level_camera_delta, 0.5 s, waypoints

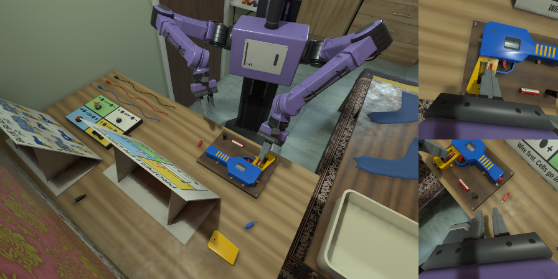R 3 592 626, 20 86 -48, -93 0 -37, 22. L 207 652 452, -27 88 -38, -81 0 58, 0. Base. Camera 707, 1 78 63, 100 -1 0

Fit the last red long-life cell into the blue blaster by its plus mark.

R620533416506444505500 L637451523493480504536 B500500500
